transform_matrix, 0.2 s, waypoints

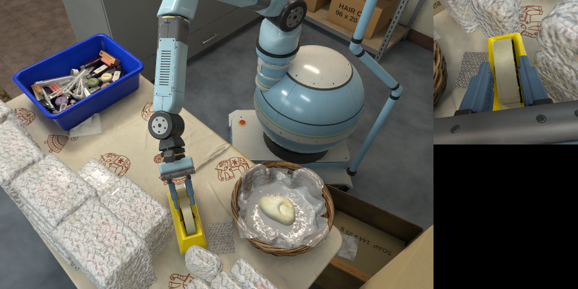R 511 786 125, -24 80 -55, 96 28 0, 34. Camera 427 1258 1003, -1 -61 -79, -100 0 1
matrix: -0.155 0.959 -0.236 0.511 0.524 0.283 0.803 0.786 0.838 0.001 -0.546 0.125; gripper: 0.034

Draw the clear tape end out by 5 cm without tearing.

matrix: -0.179 0.959 -0.219 0.523 0.609 0.283 0.741 0.750 0.773 -0.001 -0.634 0.117
